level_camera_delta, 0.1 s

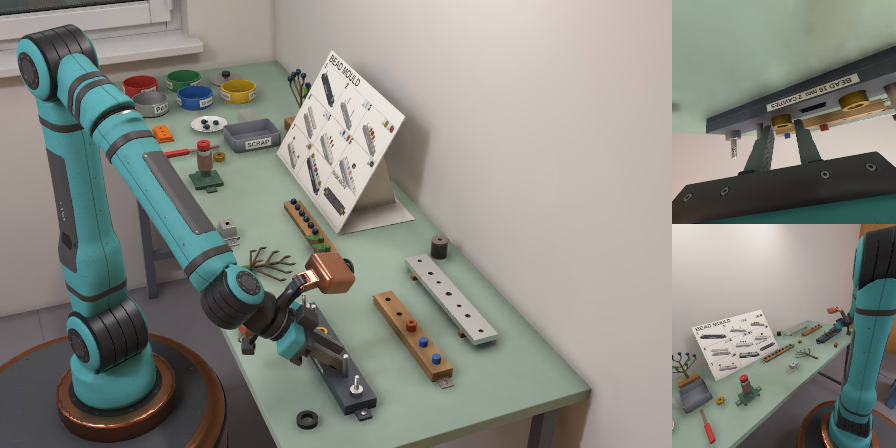R 16 1006 1208, 78 62 10, -13 0 99, 29. Camera 1050, 1 52 85, 100 -1 0

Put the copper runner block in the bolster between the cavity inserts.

R488465507500497500500
